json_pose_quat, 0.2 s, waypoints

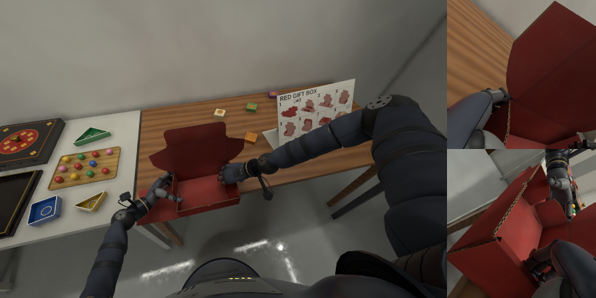R 474 -95 819, 38 3 -92, -6 100 1, 28, tips 15 28 123, 20 71 125, 4 71 125, -12 69 122, -27 71 110. L 470 110 853, 8 -99 -14, -98 -11 16, 96, tips 15 24 116, 21 -117 117, 4 -119 118, -13 -119 114, -28 -116 93. Base. Head -9 52. Camera 125 -11 1486, 61 -9 -78, -15 -99 0
{"right": {"position": [0.474, -0.095, 0.819], "rotation": [0.195, -0.027, 0.980, 0.012], "gripper": 0.028, "thumb": [0.015, 0.028, 0.123], "index": [0.020, 0.071, 0.125], "middle": [0.004, 0.071, 0.125], "ring": [-0.012, 0.069, 0.122], "little": [-0.027, 0.071, 0.110]}, "left": {"position": [0.470, 0.110, 0.853], "rotation": [0.480, 0.596, -0.464, 0.445], "gripper": 0.096, "thumb": [0.015, 0.024, 0.116], "index": [0.021, -0.117, 0.117], "middle": [0.004, -0.119, 0.118], "ring": [-0.013, -0.119, 0.114], "little": [-0.028, -0.116, 0.093]}, "base": [0.000, 0.000, 0.000], "head": [-0.150, 0.901]}

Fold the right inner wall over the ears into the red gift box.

{"right": {"position": [0.474, -0.100, 0.817], "rotation": [0.211, -0.024, 0.977, 0.027], "gripper": 0.008, "thumb": [0.015, 0.036, 0.121], "index": [0.020, 0.064, 0.124], "middle": [0.004, 0.068, 0.124], "ring": [-0.012, 0.067, 0.122], "little": [-0.028, 0.069, 0.109]}, "left": {"rotation": [0.479, 0.596, -0.465, 0.446], "thumb": [0.013, 0.024, 0.116], "ring": [-0.012, -0.119, 0.114], "little": [-0.028, -0.116, 0.094]}, "head": [-0.147, 0.901]}
